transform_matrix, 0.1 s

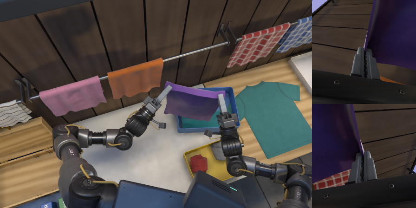R 545 -99 438, 82 40 41, -44 -2 90, 3. L 542 113 439, 78 -51 37, 44 1 -90, 3. Camera 82 77 1284, 41 8 -91, 20 -98 0
right matrix: -0.363 -0.436 0.823 0.545 0.918 -0.016 0.396 -0.099 -0.160 0.900 0.406 0.438; gripper: 0.003
left matrix: -0.452 0.440 0.776 0.542 -0.860 0.015 -0.509 0.113 -0.235 -0.898 0.372 0.439; gripper: 0.003

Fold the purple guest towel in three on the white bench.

right matrix: -0.426 -0.435 0.793 0.551 0.890 -0.044 0.454 -0.057 -0.162 0.899 0.406 0.439; gripper: 0.000
left matrix: -0.390 0.438 0.810 0.532 -0.891 0.043 -0.452 0.154 -0.233 -0.898 0.373 0.439; gripper: 0.001
